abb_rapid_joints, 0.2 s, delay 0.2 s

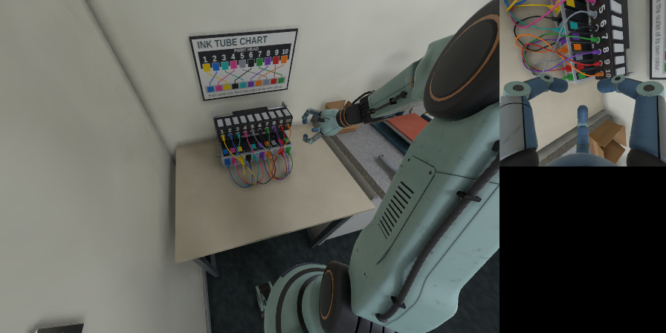R joints 35 17 112 -114 -46 130, 516 -168 1106, 61 33 -72, 73 -60 34, 48, tips 0 -32 133, 27 16 133, -28 16 133. Torso joints 310. Base. Head -14 52. Camera 43 191 1556, 60 -15 -78, -25 -97 0
MoveAbsJ [34.7,16.9,111.5,-114.1,-45.9,130.1], vmax, fine, tool0;
g_MoveTo 47.8;
Set_thumb [0.0,-32.2,133.1];
Set_index [27.3,15.8,133.2];
Set_middle [-27.6,15.9,133.5];
Set_torso [310.1];
Set_base [0.0,0.0,0.0];
Set_head [-14.4,51.5];

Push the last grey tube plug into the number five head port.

MoveAbsJ [35.0,17.8,109.9,-114.9,-46.3,130.8], vmax, fine, tool0;
g_MoveTo 51.2;
Set_thumb [0.0,-33.5,134.6];
Set_index [29.2,17.4,134.8];
Set_middle [-29.1,16.5,135.0];
